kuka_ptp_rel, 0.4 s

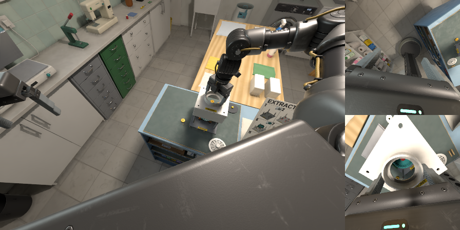R joints 101 55 -117 114 -72 -1 40, 450 -388 218, 0 0 -100, -96 -28 0, 96. L joints -47 137 72 128 -81 32 172, 411 280 453, 0 0 -100, 0 -100 0, 110. Torso joints 941. Base. Head -20 58. Camera 115 -24 742, 50 -18 -85, -34 -94 0

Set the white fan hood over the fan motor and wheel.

R: PTP_REL {A1 -5.17, A2 -0.75, A3 -0.52, A4 -2.60, A5 3.66, A6 -3.42, A7 -1.42}
R: GRIP(85.9)
